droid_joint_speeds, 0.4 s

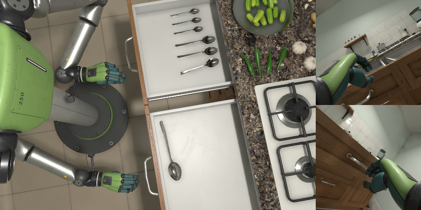R joints -30 -9 24 106 -60 26 61, 394 -312 16, 77 -4 -64, 63 -4 77, 19, tips 15 30 124, 21 64 125, 4 64 125, -12 65 122, -28 67 109. L joints 38 33 -117 129 -65 -115 103, 332 86 137, 78 -3 -62, -62 -12 -78, 20, tips 15 -29 124, 24 -64 125, 6 -65 126, -10 -40 66, -22 -39 60. Camera 492 -144 1196, -1 13 -99, 100 4 0

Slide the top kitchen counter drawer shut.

[0.00, 0.00, 0.00, 0.00, 0.00, 0.00, 0.00, 0.79, 0.000, 0.000, 0.000, 0.000, 0.000, 0.000, 0.000, 0.000, 0.000, 0.000, 0.000, 0.000, 0.000, 0.000, 0.000, -0.70, 0.55, 0.32, -0.27, -0.66, 0.36, 0.24, 0.79, 0.000, 0.000, 0.000, 0.000, 0.000, 0.000, 0.000, 0.000, 0.000, 0.000, 0.000, 0.000, 0.000, 0.000, 0.000]
